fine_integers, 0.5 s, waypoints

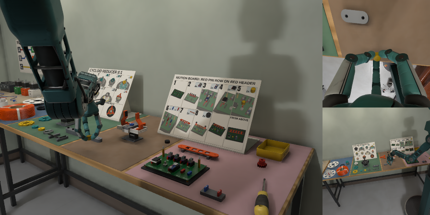R 483 336 60, 5 4 -100, -50 -86 -5, 12, tips 0 -12 152, 14 8 152, -14 8 152. Base. Camera -184 -436 414, 82 52 -24, 53 -85 -2
48293,33577,6025,-29881,8040,-595,1246,0,-1201,15194,1357,784,15180,-1377,795,15217,0,0,0

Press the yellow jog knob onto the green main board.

50891,25063,10378,-27966,7777,-3344,20,0,-151,14692,41,32,14458,51,36,14482,5,0,1
